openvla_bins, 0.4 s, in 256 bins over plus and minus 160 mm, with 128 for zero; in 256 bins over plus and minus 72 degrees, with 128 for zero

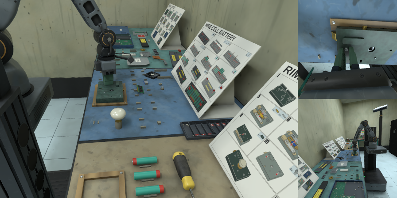R -175 -78 863, -3 86 51, 38 48 -79, 13. Base. Camera 1225, 4 -86 -51

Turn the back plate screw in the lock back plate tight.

134 131 124 132 55 85 35 128 128 128
